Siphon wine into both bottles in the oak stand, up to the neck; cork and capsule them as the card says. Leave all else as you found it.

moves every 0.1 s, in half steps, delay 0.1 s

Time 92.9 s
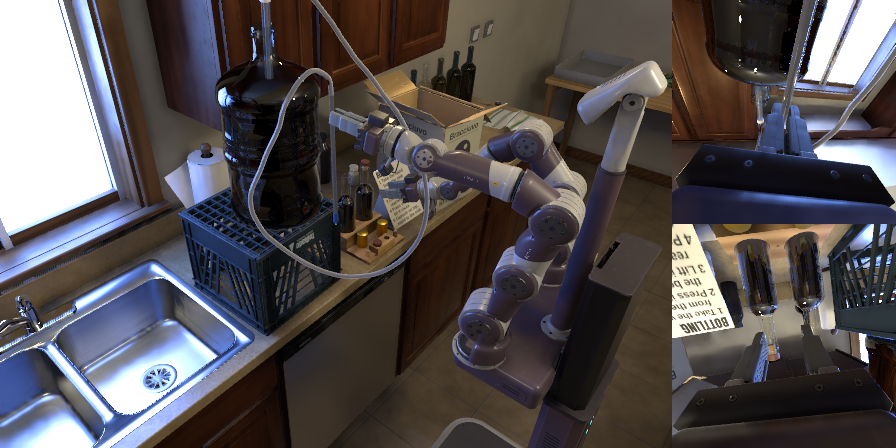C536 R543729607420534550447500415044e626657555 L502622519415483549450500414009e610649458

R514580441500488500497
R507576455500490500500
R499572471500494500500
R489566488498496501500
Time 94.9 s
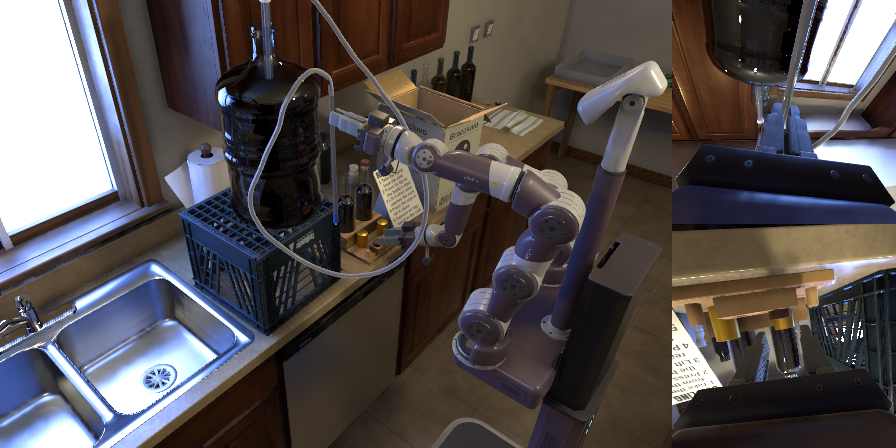C536 R537762598416534543455500411041e604679564 L502622519415483549450501414009e610649458

R484516512
R492508506
hold
hold
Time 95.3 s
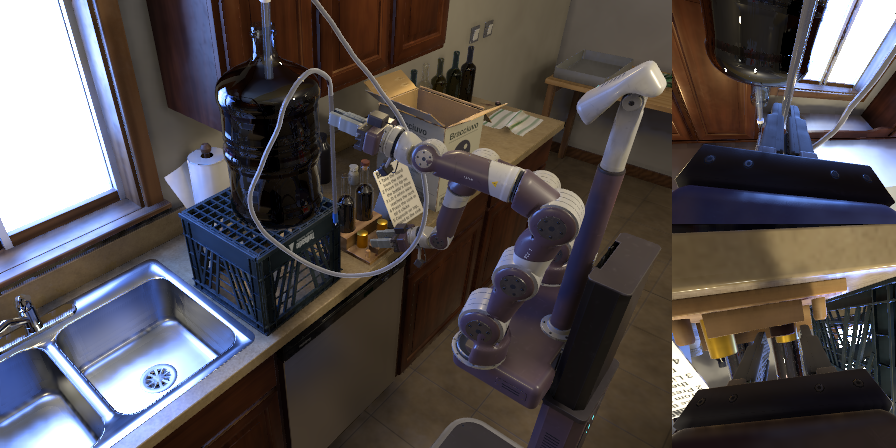C536 R534766600416534543455500411041e602681565 L502622519415483550450500414009e610649458

R503498498500500500460
hold
hold
hold
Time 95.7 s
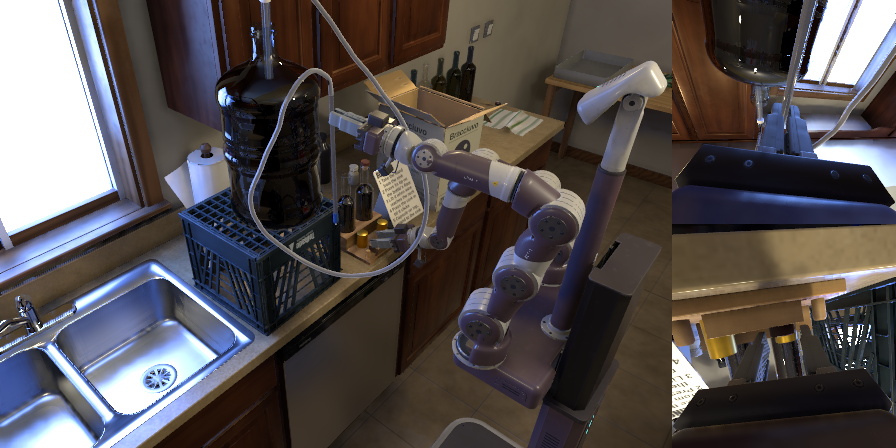C536 R534766600416534543455500411041e602681565 L502622519415483549450500414009e610649458

hold
hold
hold
hold
